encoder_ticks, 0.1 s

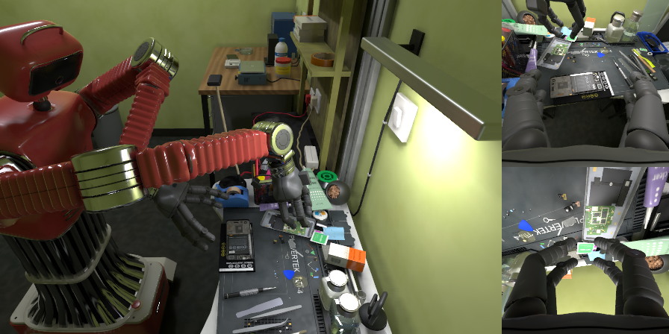R joints 130 18 -118 64 -79 70 149, 778 -160 76, 35 -9 -93, 26 97 1, 26, tips 18 -21 147, 18 21 147, -18 21 147, -18 -21 147. L joints 141 -14 -112 103 -124 75 33, 562 -188 98, 85 -15 -50, -14 -99 5, 126, tips 18 74 147, 18 -74 147, -18 -74 147, -18 74 147. Torso joints 171. Camera 652 -708 618, 0 82 -57, 100 0 0
3530,2248,703,2776,1145,2839,3738,26,18,-21,147,18,21,147,-18,21,147,-18,-21,147,3648,1886,768,3217,637,2904,2427,126,18,74,147,18,-74,147,-18,-74,147,-18,74,147,171

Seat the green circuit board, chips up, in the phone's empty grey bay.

3511,2216,699,2737,1137,2828,3749,26,18,-21,147,18,21,147,-18,21,147,-18,-21,147,3650,1880,761,3215,634,2901,2435,126,18,74,147,18,-74,147,-18,-74,147,-18,74,147,172
